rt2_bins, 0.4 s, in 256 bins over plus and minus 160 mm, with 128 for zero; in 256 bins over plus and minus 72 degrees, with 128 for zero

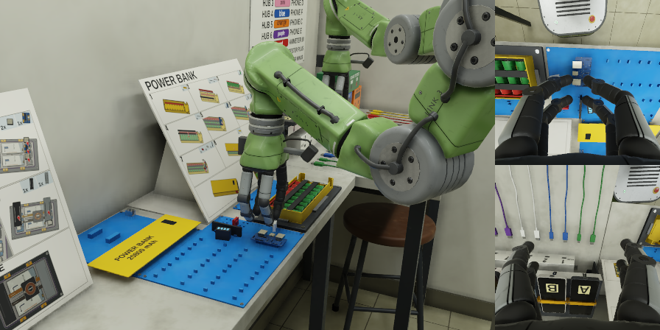R 328 -514 144, 0 0 -100, 0 100 0, 126, tips 18 -74 147, 18 74 147, -18 74 147, -18 -75 146. L 359 10 51, 0 0 -100, 10 100 0, 14, tips 18 15 146, 18 -15 147, -18 -15 146, -18 16 146. Base. Camera 127 829 420, 29 -90 -31, -95 -32 3

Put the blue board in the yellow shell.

0 128 128 128 128 128 128 0 128 128 128 128 128 128 128 128 128 128 128 128 123 129 124 128 128 128 226 128 128 128 128 128 128 128 128 128 128 128 128 128 128 128
